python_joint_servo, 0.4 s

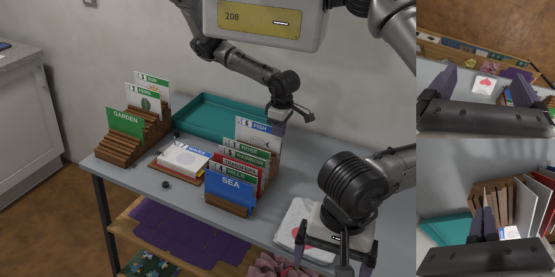R joints -41 7 -68 111 -35 -88 -18, -78 48 206, 0 0 -100, 99 -12 -1, 2. L joints 51 45 -56 95 63 -95 41, 536 289 387, 0 0 -100, 0 -100 0, 94. Torso joints 653. Base. Camera 1016 275 943, -75 -33 -57, -40 92 0
right.servo_j([-0.713, 0.130, -1.192, 1.935, -0.604, -1.528, -0.310])
right.gripper.move(0.002)
left.servo_j([0.882, 0.781, -0.982, 1.654, 1.107, -1.664, 0.708])
left.gripper.move(0.094)
torso.move(0.653)
base.move(0.000, 0.000, 0.000)

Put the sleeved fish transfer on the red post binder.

right.servo_j([-0.760, 0.147, -1.255, 2.071, -0.719, -1.626, -0.337])
right.gripper.move(0.000)
